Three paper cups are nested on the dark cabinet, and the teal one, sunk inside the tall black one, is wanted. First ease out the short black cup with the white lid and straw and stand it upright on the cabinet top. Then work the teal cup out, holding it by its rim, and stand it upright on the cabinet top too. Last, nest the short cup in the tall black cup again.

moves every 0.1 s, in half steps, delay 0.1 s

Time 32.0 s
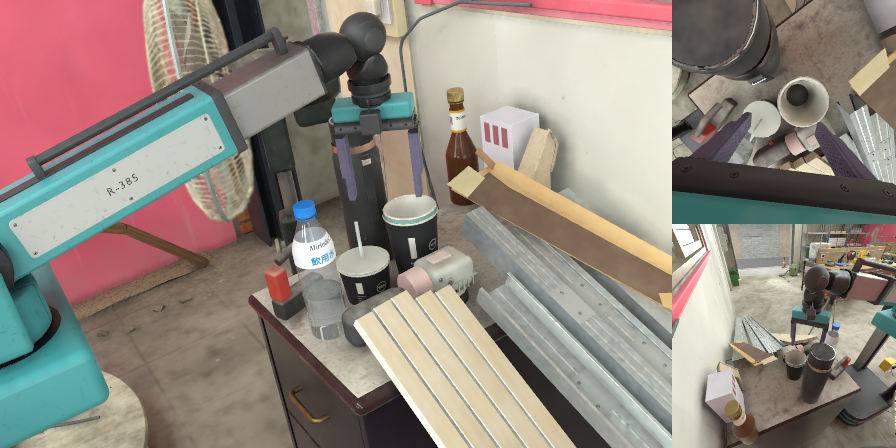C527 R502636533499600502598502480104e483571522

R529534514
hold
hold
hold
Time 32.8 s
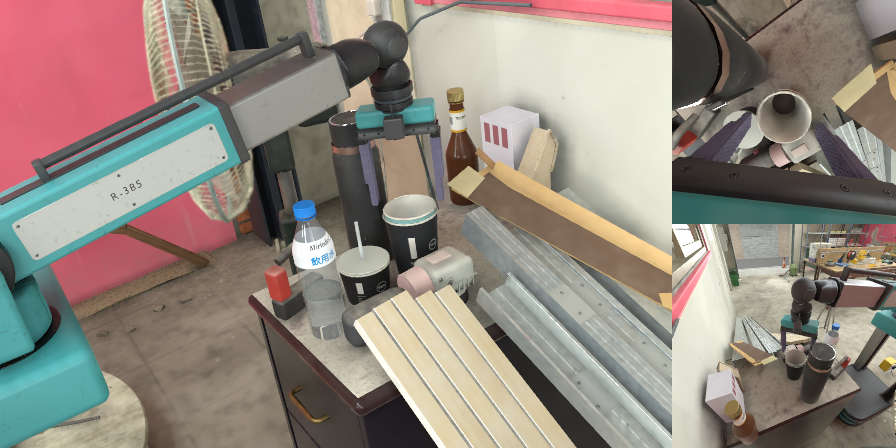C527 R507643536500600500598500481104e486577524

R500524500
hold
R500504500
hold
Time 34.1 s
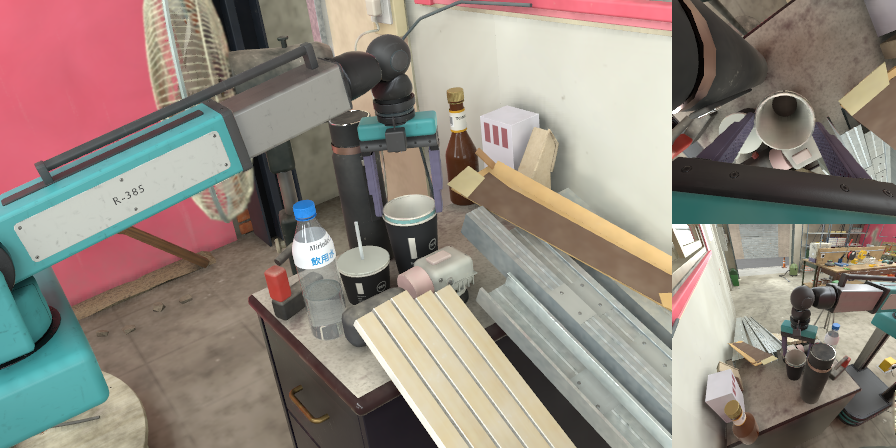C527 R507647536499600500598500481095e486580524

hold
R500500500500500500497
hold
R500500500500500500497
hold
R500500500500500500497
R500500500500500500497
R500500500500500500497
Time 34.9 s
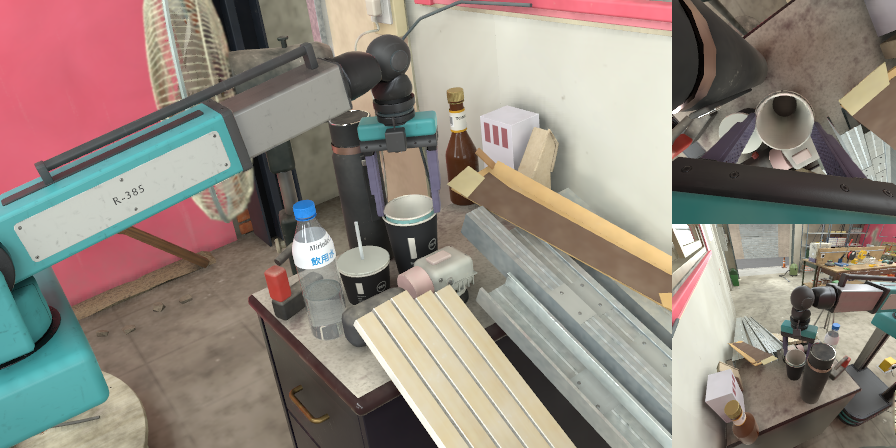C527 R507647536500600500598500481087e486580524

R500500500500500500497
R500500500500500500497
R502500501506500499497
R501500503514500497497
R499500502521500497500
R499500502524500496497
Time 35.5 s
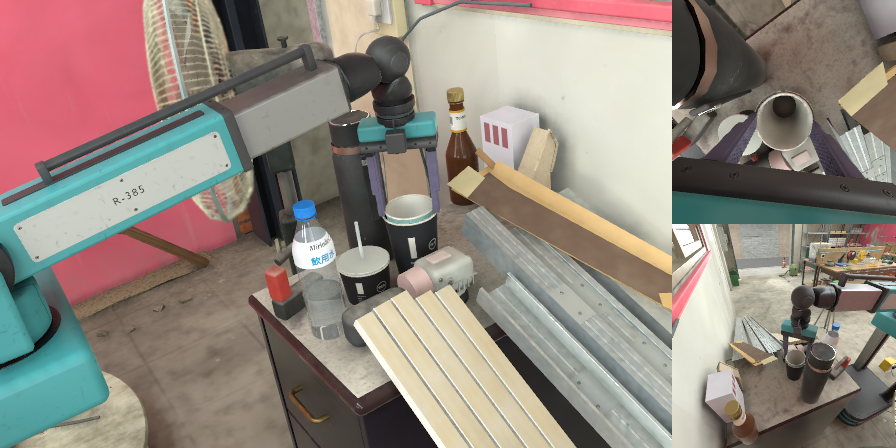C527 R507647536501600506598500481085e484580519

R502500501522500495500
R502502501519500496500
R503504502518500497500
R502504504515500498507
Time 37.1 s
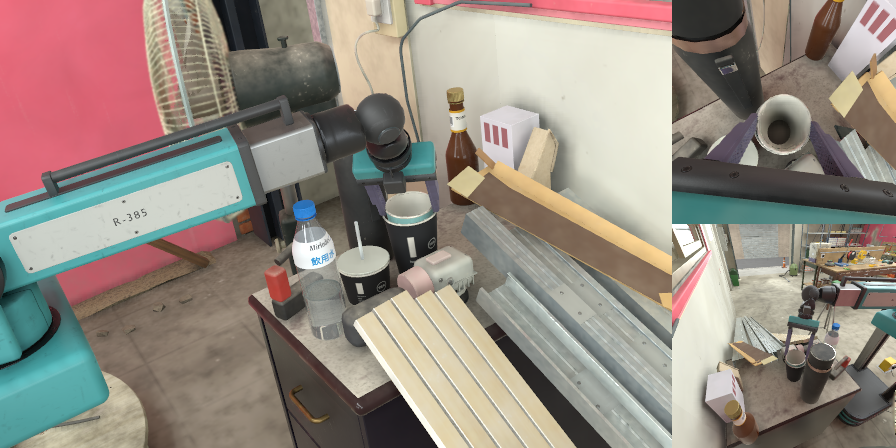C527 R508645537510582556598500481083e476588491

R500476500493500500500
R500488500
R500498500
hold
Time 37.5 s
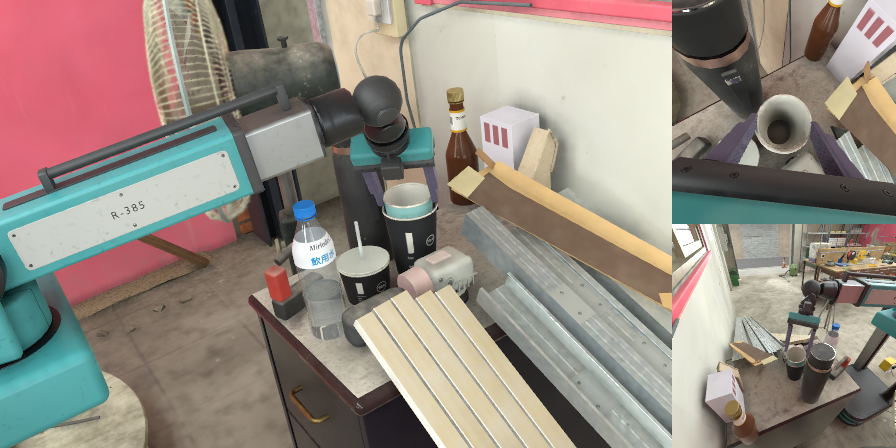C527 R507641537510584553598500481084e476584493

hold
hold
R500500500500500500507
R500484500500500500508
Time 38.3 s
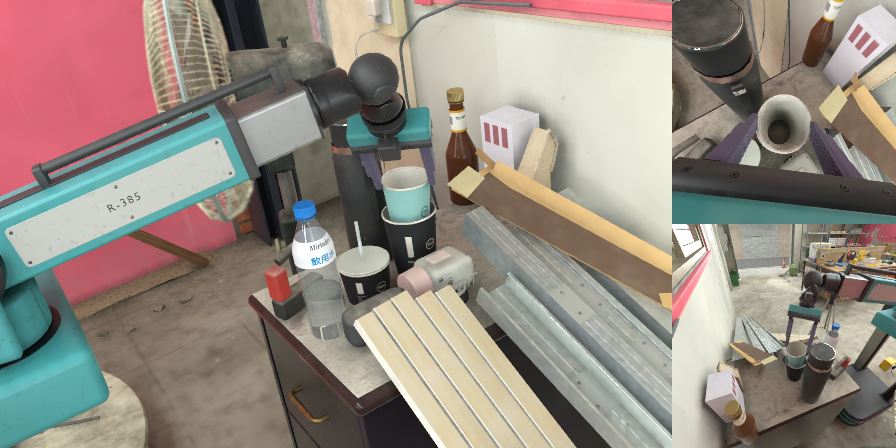C527 R507627537511584553598500481082e477573493

R502394501
R503392507
R505392515
R513400532500498500500
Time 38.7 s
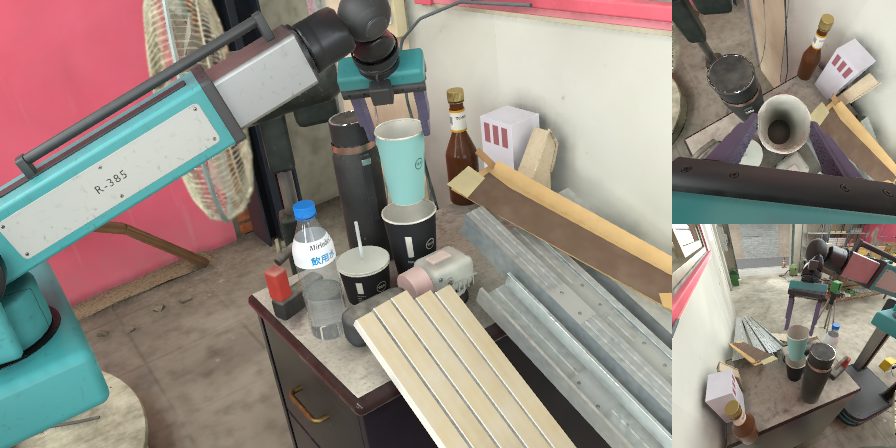C527 R508604539511584553598500481082e478553494

R522414552500496500500
R532442572501494498500
R536476589501494498500
R539510596501494498500
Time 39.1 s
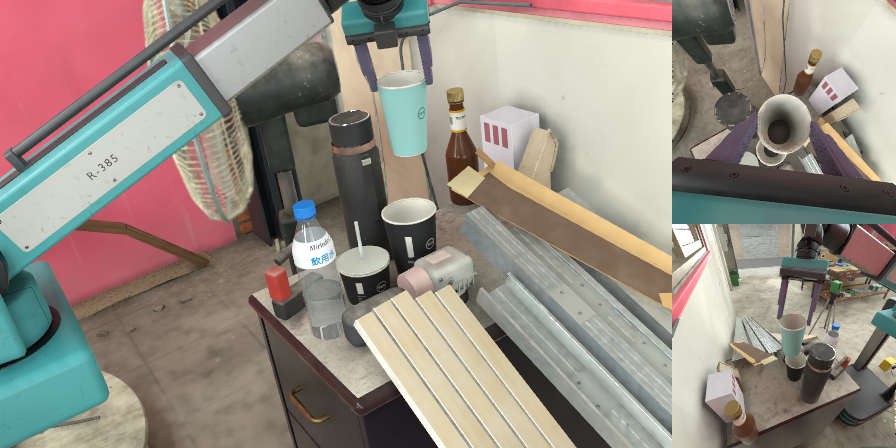C527 R514591553509584553599499485082e487541507

R537538592501494498500
R533560582501494498500
R529574573501496498500
R525584561501496498500
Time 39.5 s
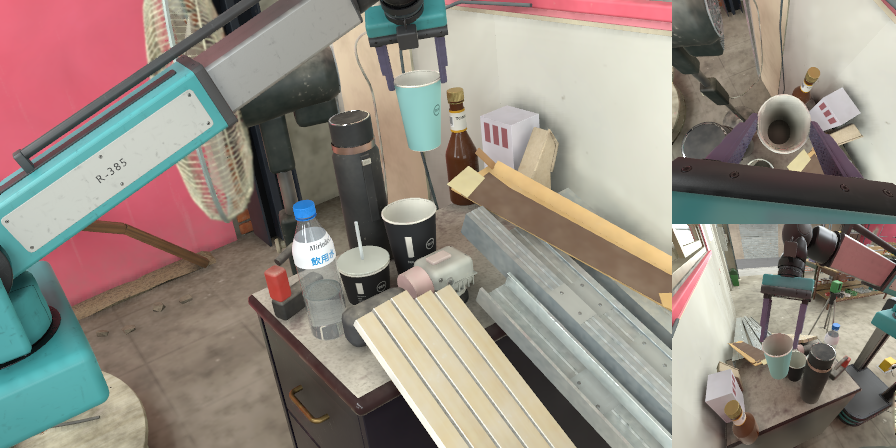C527 R522603571507584553599498489082e495551523

R521592553499496497500
R518598542
R514602535501498498500
R510604525
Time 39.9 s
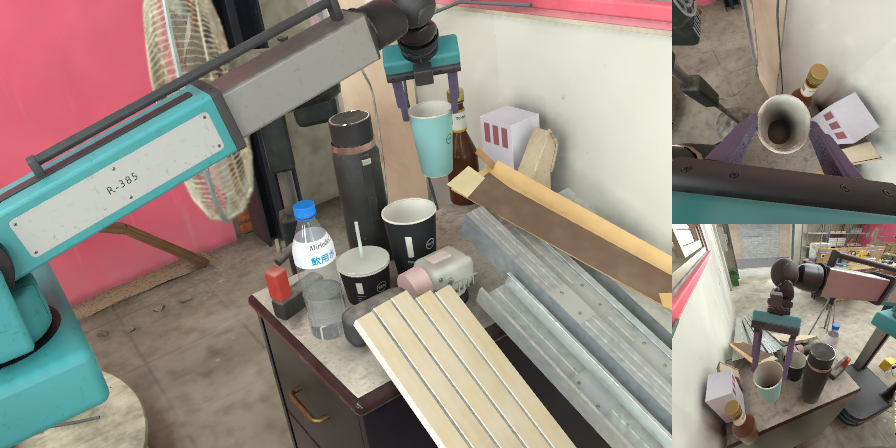C527 R526624581507584554600497491082e499569532

R506604516
R502594508
R501578503
R500556500
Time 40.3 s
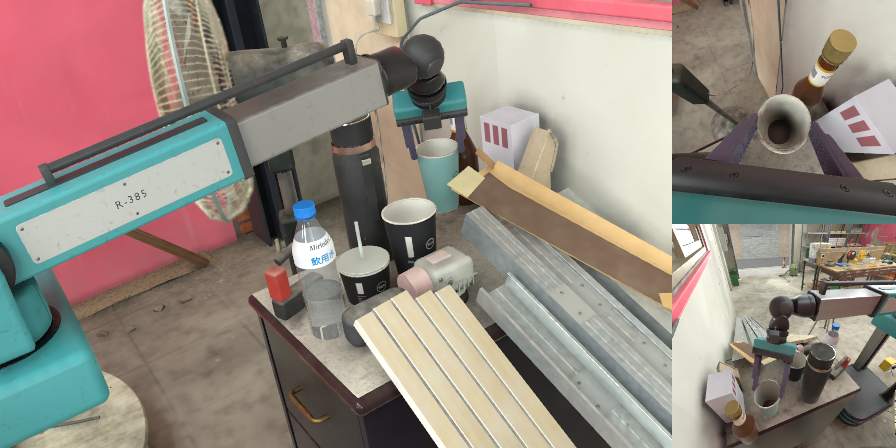C527 R527644584507584554600497492082e500587534

R501534498
R501516498
R500506500
R500502500
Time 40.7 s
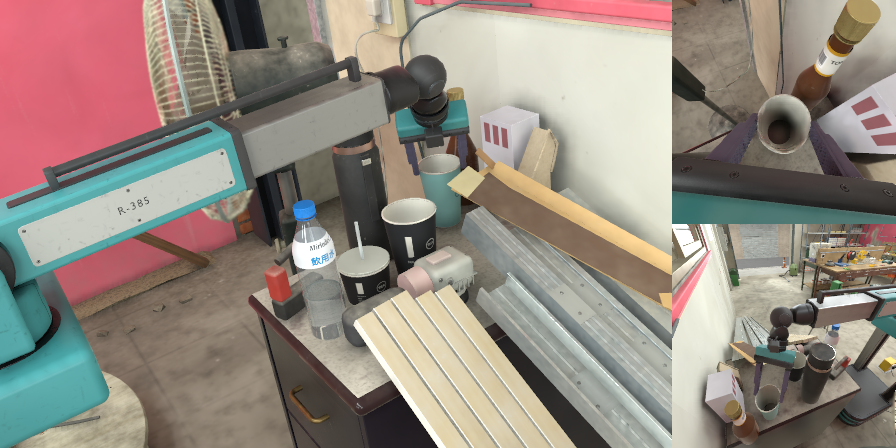C527 R527649584507584554600497492082e500591534

hold
hold
R500500500500500500522
hold
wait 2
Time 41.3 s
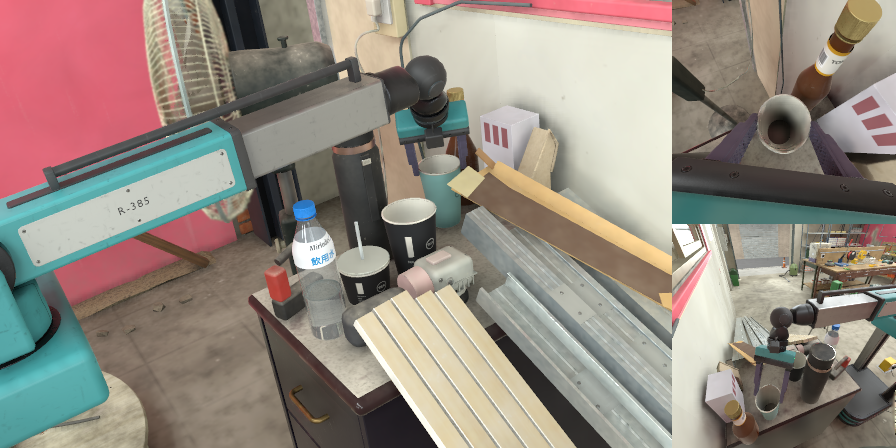C527 R527649584507584554600497492083e500591534

hold
hold
R500482500
R500454500
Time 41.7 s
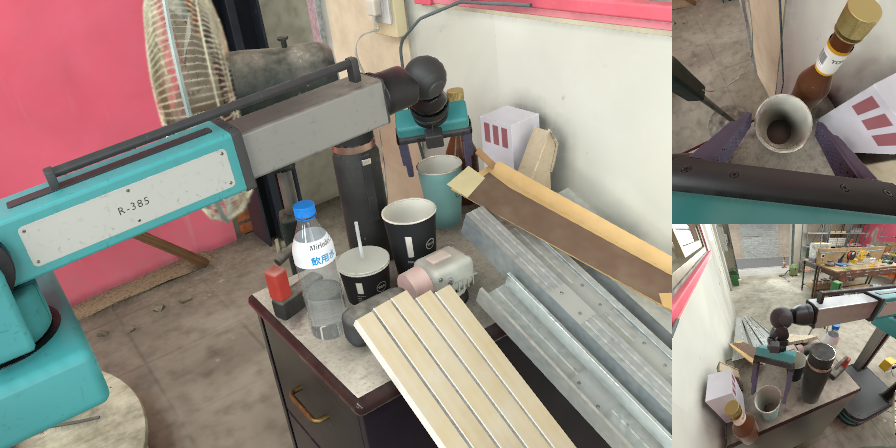C527 R527648584507584554600497492104e500590534

R498428492497500501500
R499412478
R498412458494502501500
R496424436492504502500
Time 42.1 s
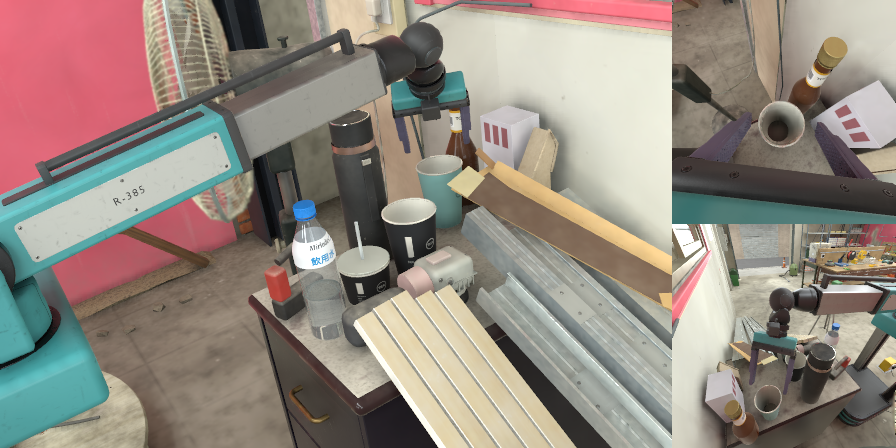C527 R527631579507585552600497491104e500574531

R492440419489506502500
R491458406487506501500
R486472399485506502500
R478484396483506504500
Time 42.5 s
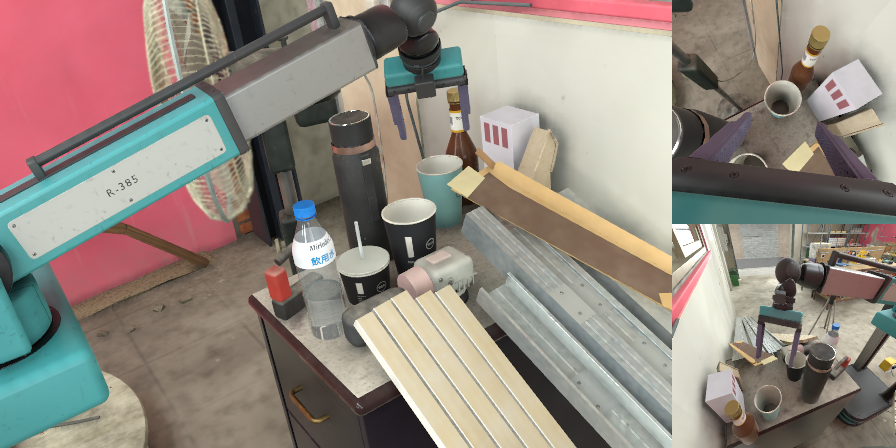C527 R524621559508590543599498487104e496563519

R470496398483508504500
R461506402483508504500
R448514410483508504503
R435522419482506505500
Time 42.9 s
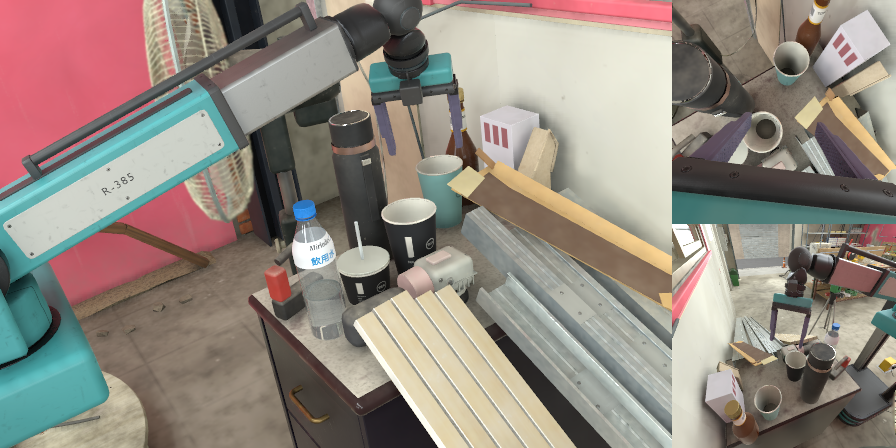C527 R515621538508594532598498481104e487561507

R424530433482506505500
R417534448485506505500
R411540465488506504500
R410546478488506504500
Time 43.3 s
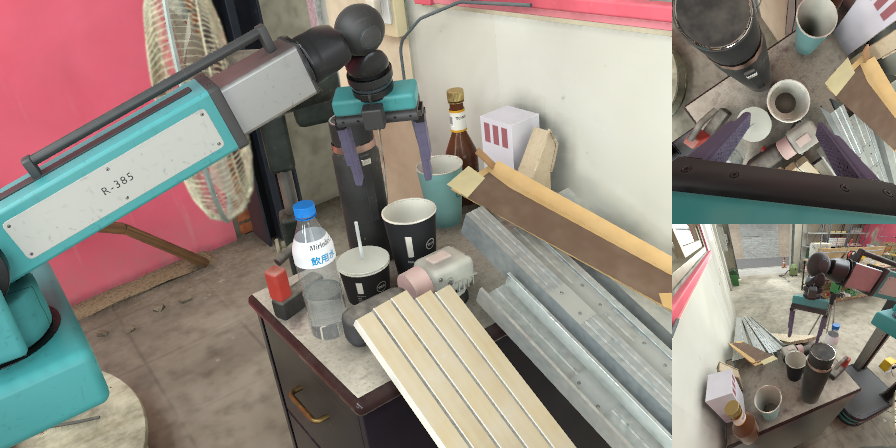C527 R498629527506597522597499477107e471566502

R420550492491504504500
R442552499493502503500
R466542502
R487520501
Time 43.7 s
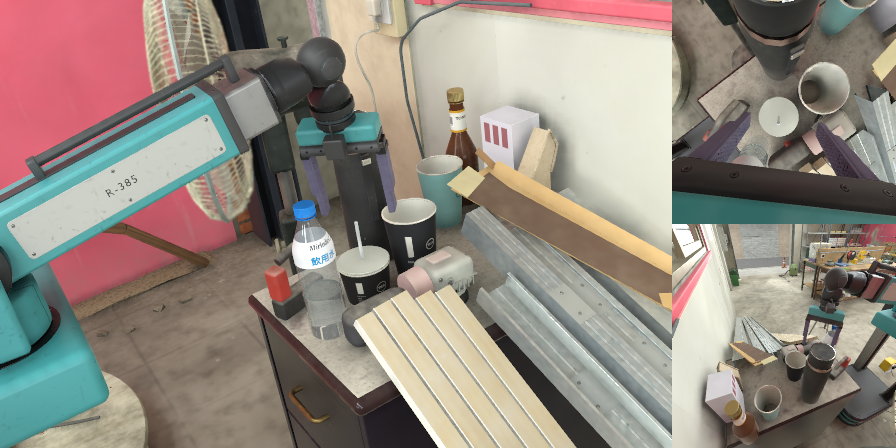C527 R484639526505598517597499475107e459575503

R497504501
hold
hold
R500532500
R497566501
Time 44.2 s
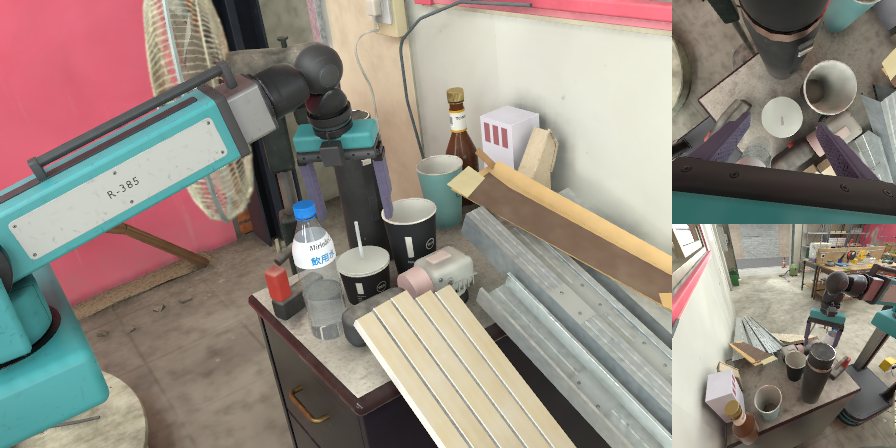C527 R484642526505598517597500475107e459577503

R497578501
R499574502
R500566500
R500558500
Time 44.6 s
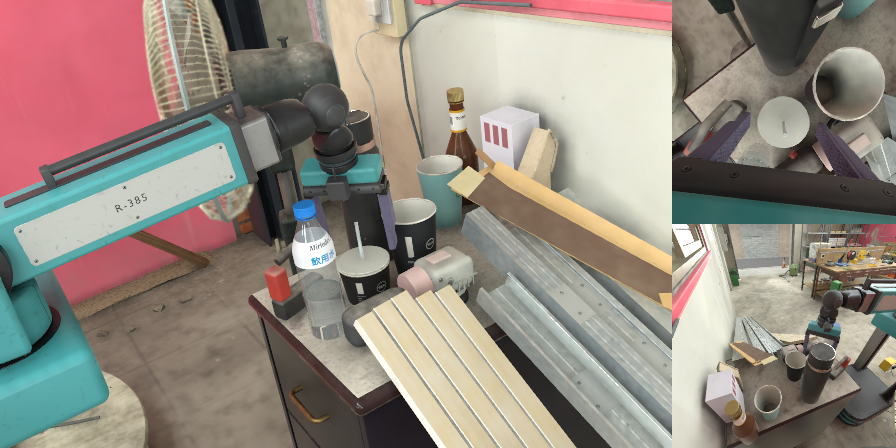C527 R483658526504598517597500475107e458591503

R500542500
R500528500
hold
R500504500
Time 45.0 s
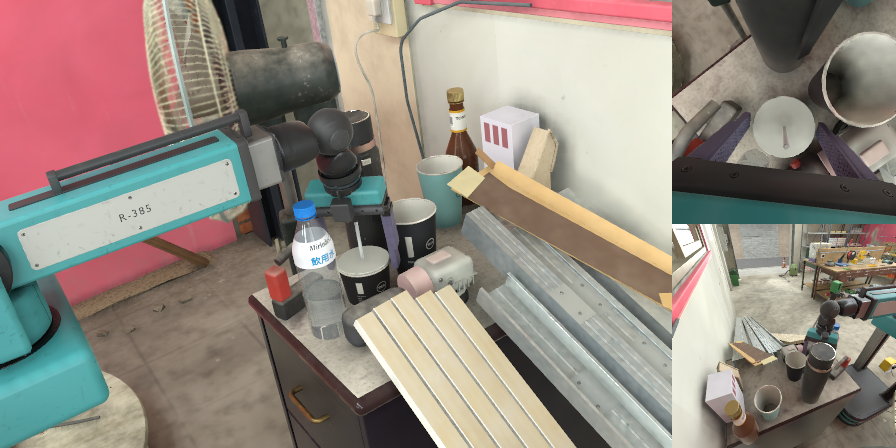C527 R483665526505598517597500475107e458596503

R500500500499500502497
hold
hold
hold
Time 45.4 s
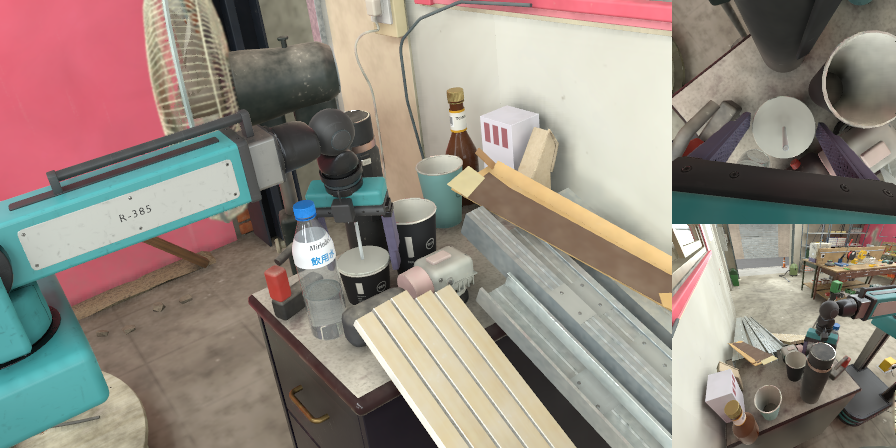C527 R484665526504599516597500475104e458596504

R500500500500500500497
hold
R500500500500500500497
hold
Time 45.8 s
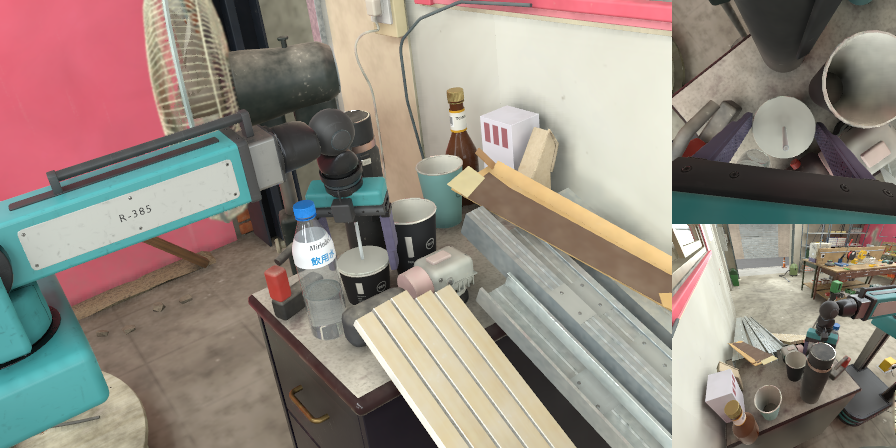C527 R483665526504599516597500475098e458596504

R500500500500500500497
hold
R500500500500500500497
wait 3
R500472500
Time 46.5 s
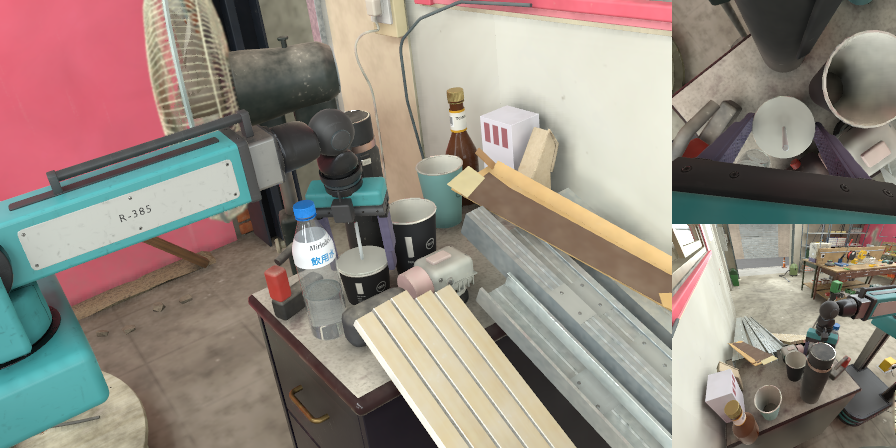C527 R483665526504599516597500475094e458596504

R500442500
R500416500
R497400501
R492392505
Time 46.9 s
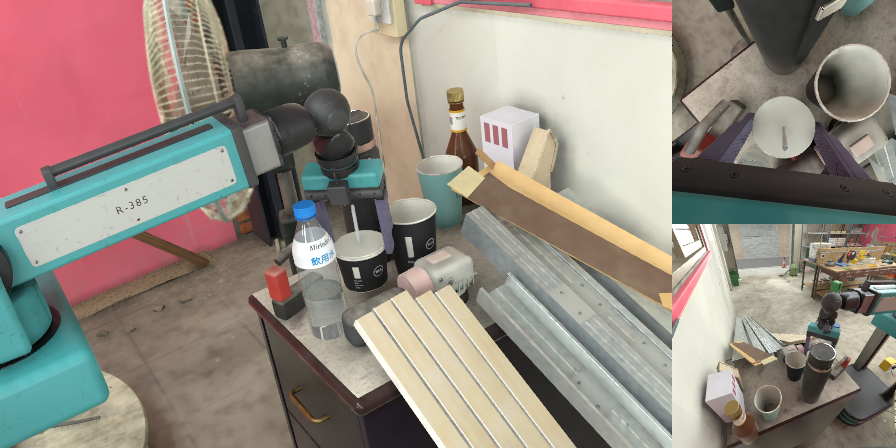C527 R483651526504599516597500475094e458583504

R487392509
R494394510500496500500
R509400508500494500500
R548426509500494500500
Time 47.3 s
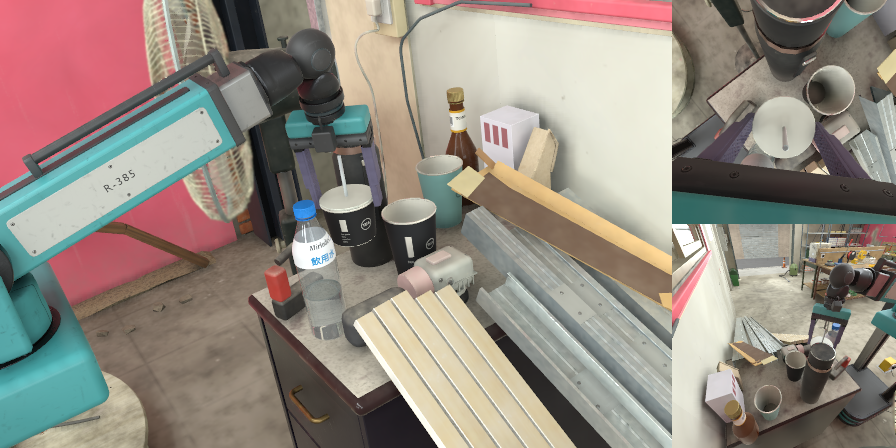C527 R482628527504599516597500476094e458564505

R583460515500492500500
R598494532500492500500
R592518546500494500500
R569534548
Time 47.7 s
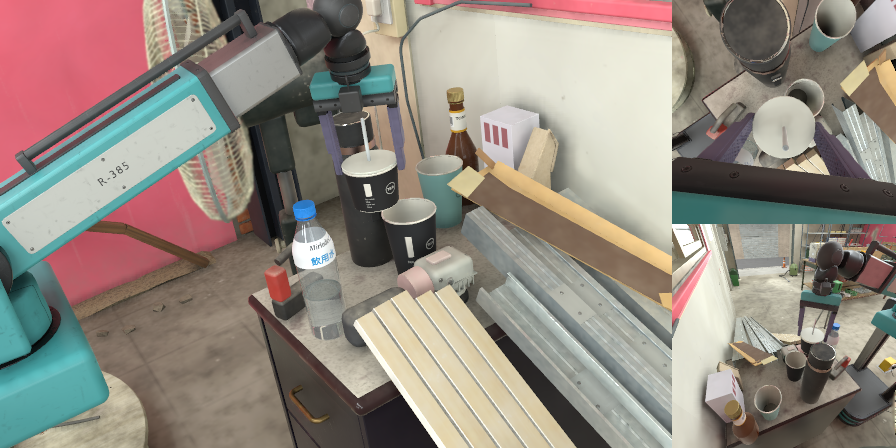C527 R499622532503599516598500481094e477560512

R544540542501498498500
R520528525
hold
hold
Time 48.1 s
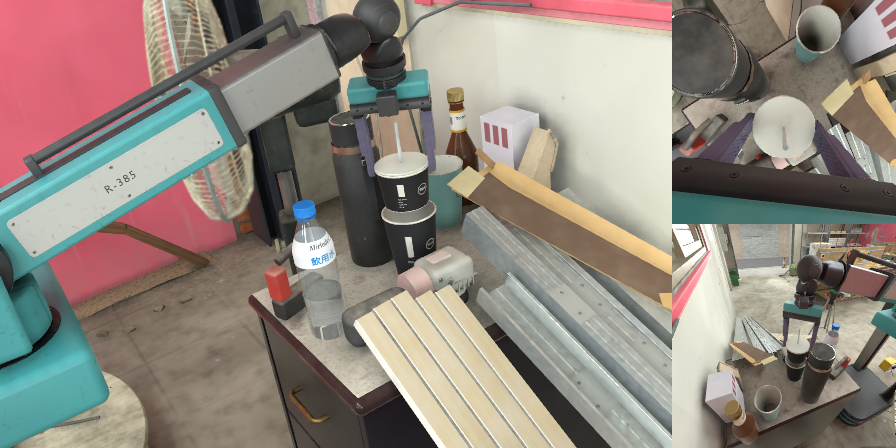C527 R507628539503599517599500483094e483565517

hold
hold
R502522501
R502544501
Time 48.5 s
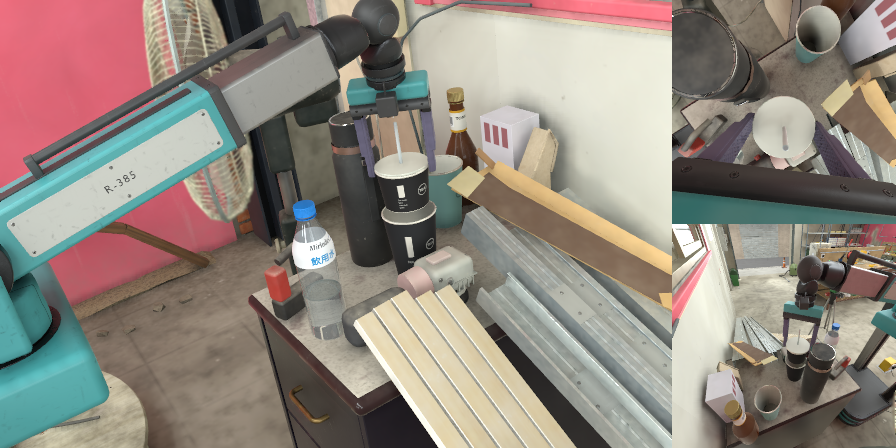C527 R507628539503599517598500483094e483566517

R502554501
R500552500
R498546499
R500538500
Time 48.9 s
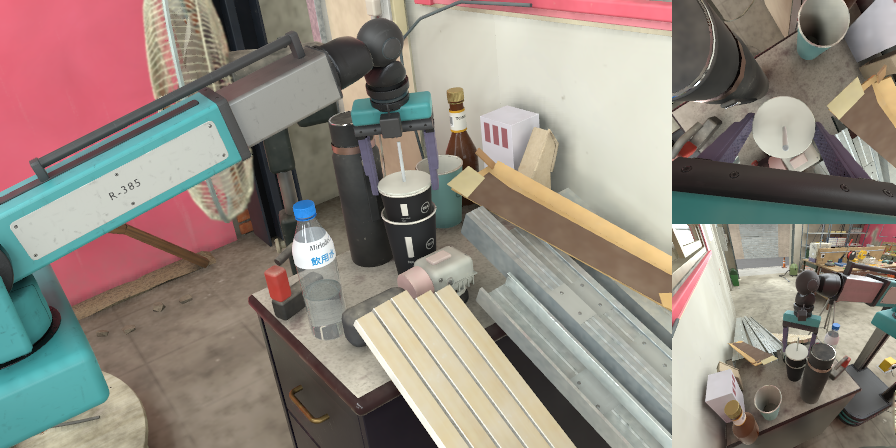C527 R507640539503599517599500483094e483576517

R500530500
R502518501
R500508500
hold
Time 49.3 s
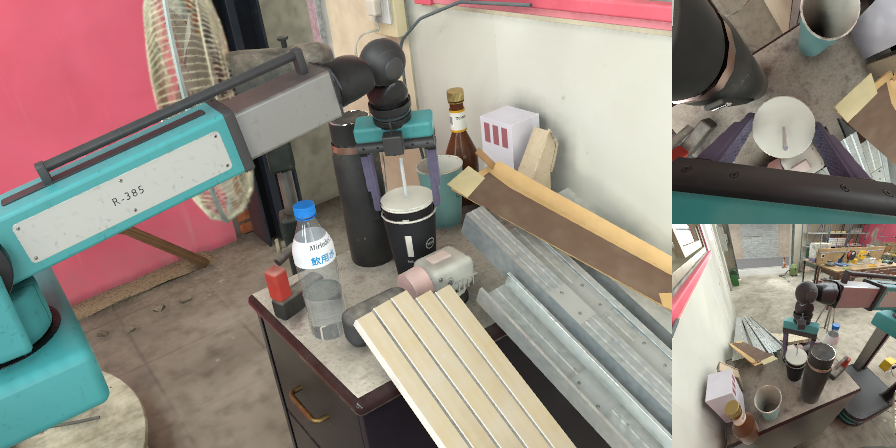C527 R507645539503599517598500483094e483579517

hold
hold
R500500500499500502513
hold
hold
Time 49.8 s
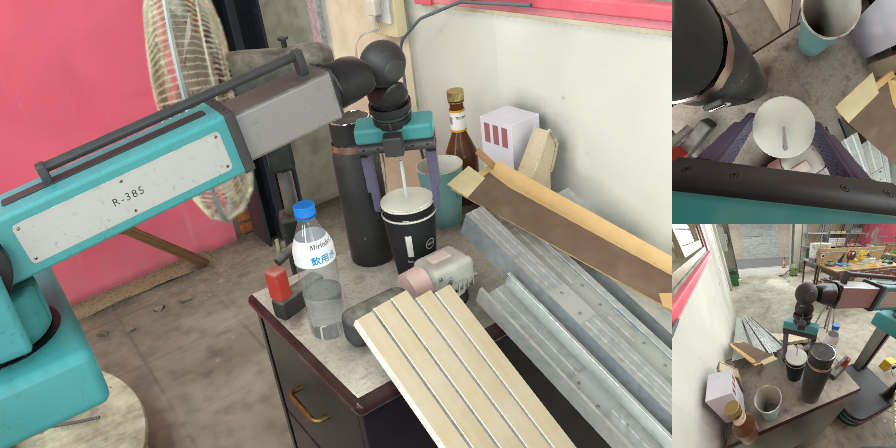C527 R507645539503599516599500483094e483579517

hold
hold
hold
R500486500
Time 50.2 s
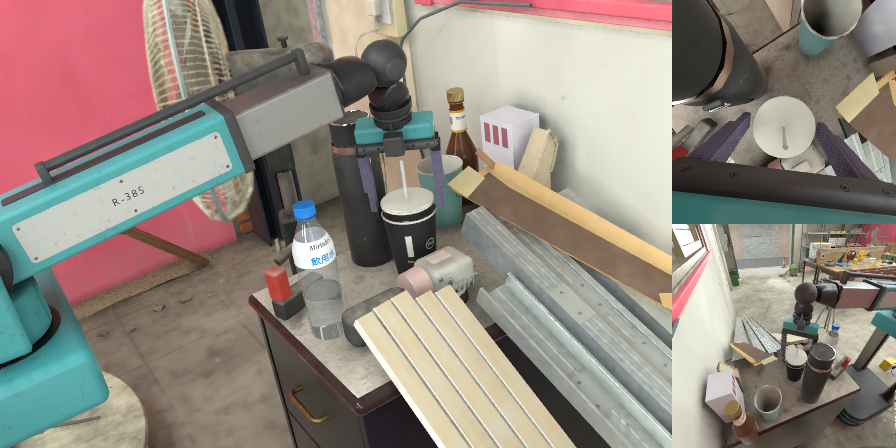C527 R507645539503599516599500483107e483579517

R500464500
R498442496
R492426490
R489420484
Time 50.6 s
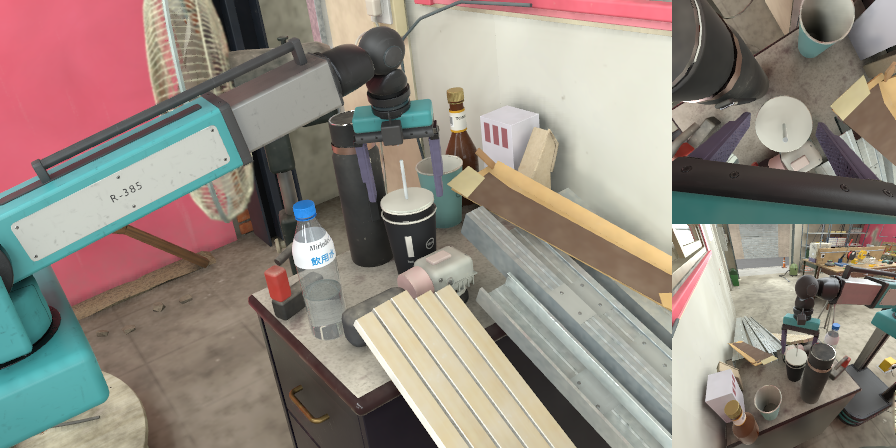C527 R507636539503599516599500483107e482570516

R491418477
R499424478500500500500
R507434488
R509456496
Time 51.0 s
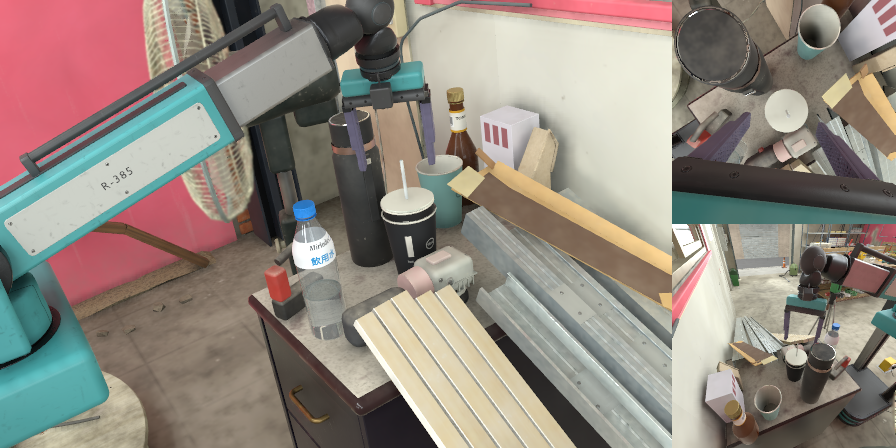C527 R505619535503599517598500483107e482556513

R504480500
hold
hold
hold
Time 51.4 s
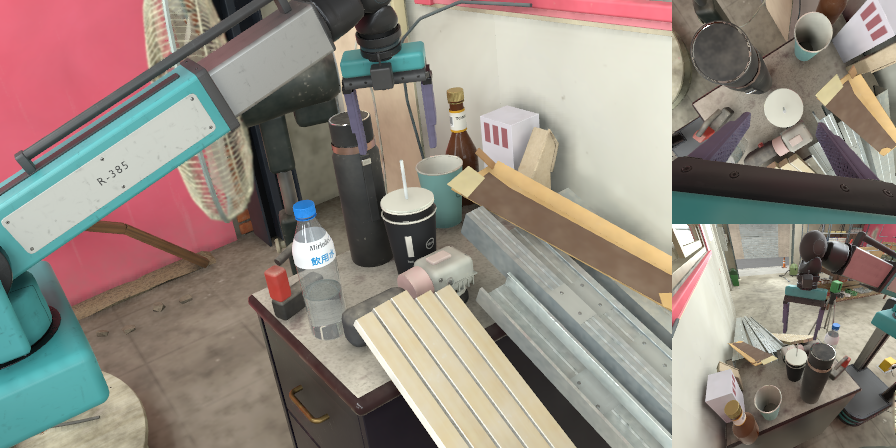C527 R506615535503599517598500483107e483554513

hold
hold
hold
hold
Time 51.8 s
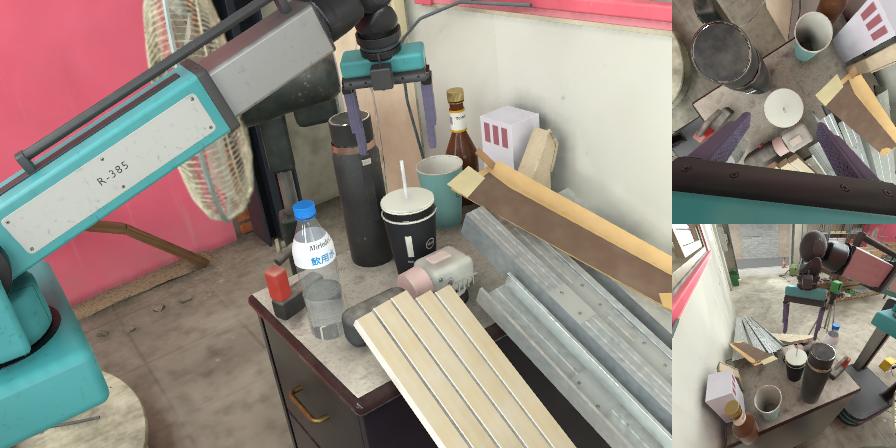C527 R506615535503599516598500483107e483554513

hold
hold
hold
hold
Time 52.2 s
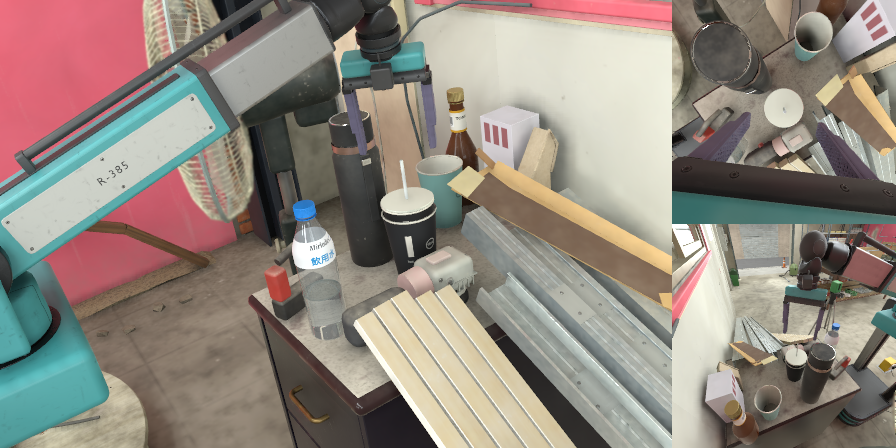C527 R506615535503599516598500483107e483554513

done
